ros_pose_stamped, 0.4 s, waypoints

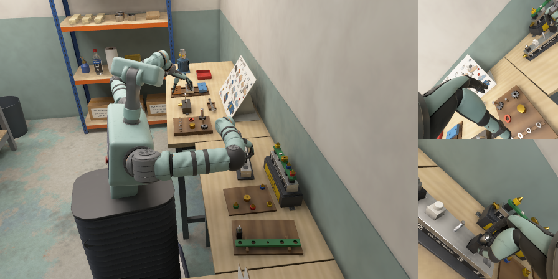R 551 -7 86, 0 0 -100, 95 -31 0, 12, tips 13 26 104, 18 55 105, 3 47 103. L 351 423 265, 0 0 -100, -100 0 0, 81, tips 13 10 103, 18 -89 104, 3 -90 105. Base. Camera 57 -1152 1002, 22 80 -55, 96 -28 -1
right_pose: {position: {x: 0.5510, y: -0.0070, z: 0.0858}, orientation: {x: -0.809, y: -0.588, z: -0.001, w: 0.002}}
right_gripper: {position: 0.0120}
right_thumb: {thumb_x: 0.0131, thumb_y: 0.0264, thumb_z: 0.1037}
right_index: {index_x: 0.0179, index_y: 0.0549, index_z: 0.1054}
right_middle: {middle_x: 0.0034, middle_y: 0.0471, middle_z: 0.1026}
left_pose: {position: {x: 0.3514, y: 0.4228, z: 0.2648}, orientation: {x: 0.707, y: -0.707, z: 0.000, w: 0.001}}
left_gripper: {position: 0.0806}
left_thumb: {thumb_x: 0.0127, thumb_y: 0.0103, thumb_z: 0.1033}
left_index: {index_x: 0.0178, index_y: -0.0890, index_z: 0.1043}
left_middle: {middle_x: 0.0035, middle_y: -0.0895, middle_z: 0.1053}
base: {forward: 0.0000, left: 0.0000, turn_left: 0.000}

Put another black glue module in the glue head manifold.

right_pose: {position: {x: 0.5508, y: -0.0072, z: 0.0799}, orientation: {x: -0.809, y: -0.588, z: -0.001, w: 0.002}}
right_gripper: {position: 0.0000}
right_thumb: {thumb_x: 0.0169, thumb_y: 0.0428, thumb_z: 0.0977}
right_index: {index_x: 0.0171, index_y: 0.0388, index_z: 0.1002}
right_middle: {middle_x: 0.0035, middle_y: 0.0474, middle_z: 0.1021}
left_pose: {position: {x: 0.3515, y: 0.4229, z: 0.2648}, orientation: {x: 0.707, y: -0.707, z: 0.000, w: 0.000}}
base: {forward: 0.0000, left: -0.0001, turn_left: 0.000}
